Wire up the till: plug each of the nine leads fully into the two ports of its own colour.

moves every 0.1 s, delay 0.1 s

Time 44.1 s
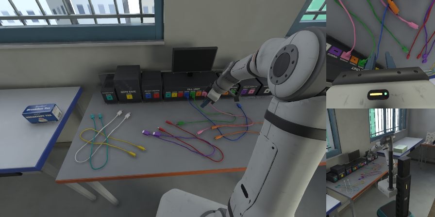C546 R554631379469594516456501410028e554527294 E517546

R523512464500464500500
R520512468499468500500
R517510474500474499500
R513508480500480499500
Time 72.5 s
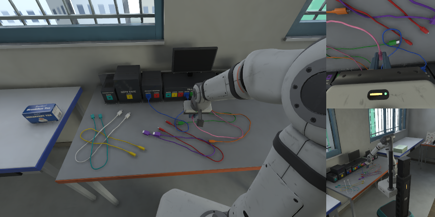C546 R540633366504594535401500513011e542520274 E517546

R550500515500517500500
R545500514500515500500
R534499510500511500500
R524499506500508499500
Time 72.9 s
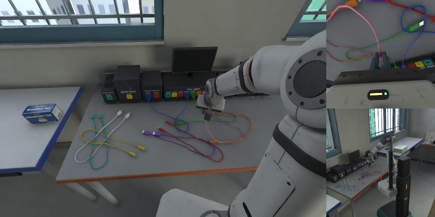C546 R556633371510594533406499533011e546521279 E517546

R513499504
R506500502500502500500
hold
hold
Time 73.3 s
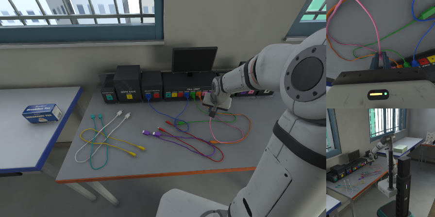C546 R561633372513594533407499538011e547522280 E517546

R500500500
hold
R501500500
R506499502500499500500
R515499506500497500500
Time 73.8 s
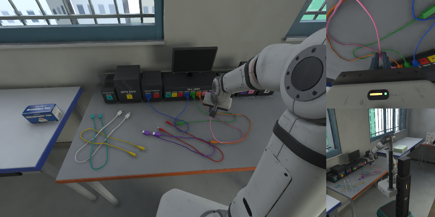C546 R563633373512594533407499537011e547522280 E517546

R531499513500494500500
R547499519500491500500
R558499523500490499500
R563499524500489499500
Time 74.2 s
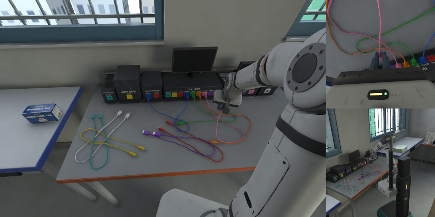C546 R579632380509594534404499527011e554525287 E517546

R565500525501489499500
R566501526501489500500
R566502526500489499500
R565504525500490499500
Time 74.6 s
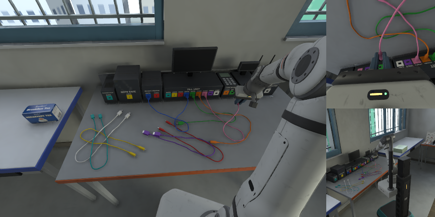C546 R606633390503594535401499511011e568532298 E517546

R564506525500491499500
R563507525501491499500
R555508524501491499500
R545509522500492500500
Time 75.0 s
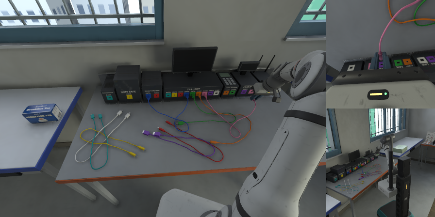C546 R634636401499594535400500496011e584546309 E517546

R528510521
R515512520
R504510516501500499500
R500507511
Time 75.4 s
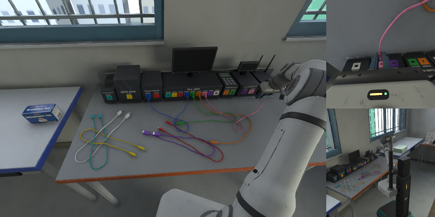C546 R640640408498594535400500494011e590557316 E517546

R499504505
R500502502
hold
hold
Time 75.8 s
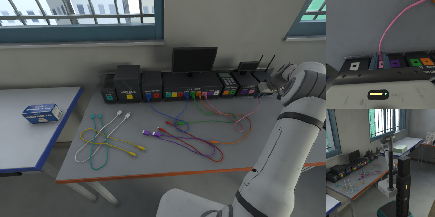C546 R640641410498594535400500494011e591558317 E517546

hold
R500500503
R499501507501500501500
R499501511
R499500512502500500500
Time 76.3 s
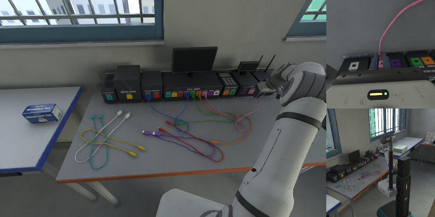C546 R640641412497593536400499494011e591560318 E517546

R499500511
R499500508501500500500
R500500507
R500500506
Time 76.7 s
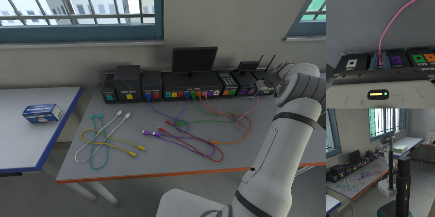C546 R640641416497593538400500494011e591562320 E517546

R499500506
R499499505
R499499506
R500499507
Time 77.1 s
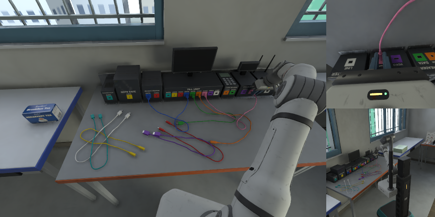C546 R639641418497593537400500494011e591564322 E517546

R500499508
R500500509
R500500508
R500499506
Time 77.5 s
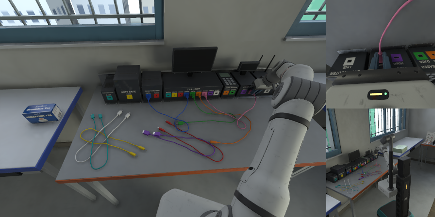C546 R639641420497593536400499494011e592566324 E517546

hold
hold
R500499503
R500499501502500500510
R500499500
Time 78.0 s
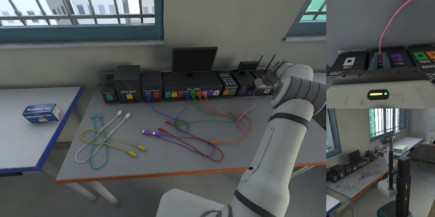C546 R639641419497593536400499494011e591566323 E517546

hold
hold
hold
hold
